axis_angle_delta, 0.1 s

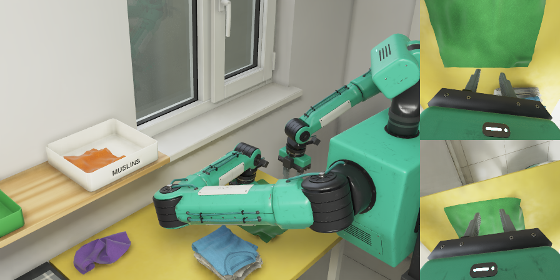R 509 -181 856, 3 0 -100, -100 -1 -3, 45. L 515 63 853, 3 1 -100, -99 15 -2, 44. Base. Camera -458 1077 1907, 65 -58 -49, -67 -75 0

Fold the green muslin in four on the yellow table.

right position: 0.7 0.0 -0.7; rotation: -0.22 0.97 0.05 1.0
left position: 0.6 0.0 -0.6; rotation: -0.06 0.10 0.99 5.4
base: 0.0 0.0 0.0
